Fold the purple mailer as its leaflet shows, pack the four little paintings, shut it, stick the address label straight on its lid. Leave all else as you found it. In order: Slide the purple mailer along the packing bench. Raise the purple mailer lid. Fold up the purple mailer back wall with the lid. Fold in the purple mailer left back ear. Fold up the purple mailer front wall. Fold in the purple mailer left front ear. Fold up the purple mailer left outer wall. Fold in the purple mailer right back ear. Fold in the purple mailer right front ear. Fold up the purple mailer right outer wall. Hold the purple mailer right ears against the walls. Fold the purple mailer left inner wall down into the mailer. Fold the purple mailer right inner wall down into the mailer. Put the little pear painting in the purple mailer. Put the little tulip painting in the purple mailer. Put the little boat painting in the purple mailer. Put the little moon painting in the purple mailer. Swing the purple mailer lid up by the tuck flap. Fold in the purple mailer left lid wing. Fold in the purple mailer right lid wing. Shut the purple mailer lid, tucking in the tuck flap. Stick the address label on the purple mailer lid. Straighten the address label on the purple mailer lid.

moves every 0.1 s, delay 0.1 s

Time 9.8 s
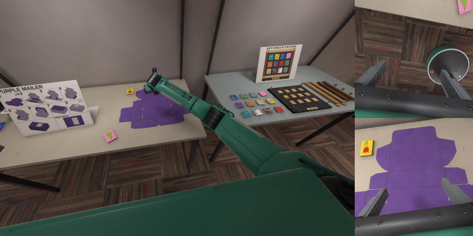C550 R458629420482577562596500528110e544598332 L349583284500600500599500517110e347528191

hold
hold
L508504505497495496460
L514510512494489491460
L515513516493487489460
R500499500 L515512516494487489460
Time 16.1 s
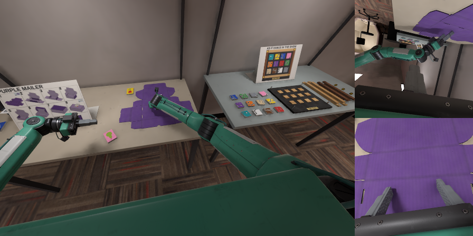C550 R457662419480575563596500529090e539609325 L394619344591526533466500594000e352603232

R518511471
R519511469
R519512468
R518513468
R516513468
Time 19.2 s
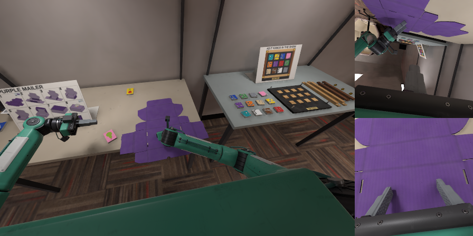C550 R479662357480575563596501529090e579636299 L394619344591526533466500594000e357610233

hold
L501499500500500500500
hold
hold
R503508496 L503501502
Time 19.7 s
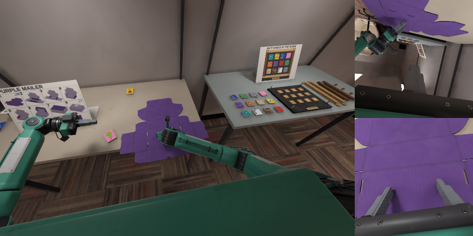C550 R479662357481575563596501529090e579636299 L394619344591526533465500594000e361616235

R503499496 L509512515
R503491495 L516524529500499500500
R506489484498501499500 L520529536500498500500
R509493468499502499500e506503490 L520529536
R512497459499503499500e508506486 L520528536
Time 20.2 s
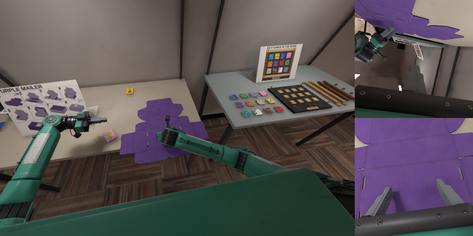C550 R481659351482577561596500528090e580636298 L400629356590526534464501593000e367620243

R512498460499503499500 L520529536500498501500
R512500461499503499500 L521531535
R512500460499503500500 L522532532
R511503461499502500500e507507482 L527533527501499500500
R509506464e507506484 L528531520
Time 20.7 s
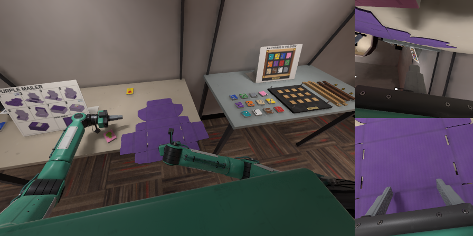C550 R487659330486578561597500523090e584641289 L411646375590526536463500593000e380624263

R506505477500501499500e504504490 L519520510500499501500
L507506503
hold
hold
hold
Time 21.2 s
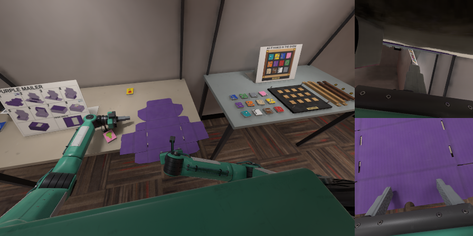C550 R489661322487579561598499522090e586642284 L417653379589526536462500593000e386626269

hold
hold
R500500499
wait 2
R501500500
hold
R502503499
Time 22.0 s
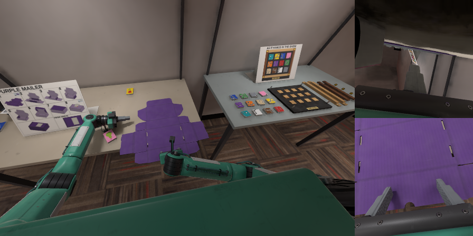C550 R489661322487579561598499522090e585643284 L417653379589526537462500593000e386626268

R502508498
R502512499
R502513501
R501513502
R500513503
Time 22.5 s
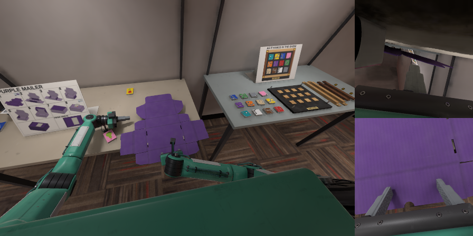C550 R489666323487579561598499522090e587643283 L417653379589526537462500593000e386626269

R500513504
R500512505
R500509504
hold
R500500500 L508499500
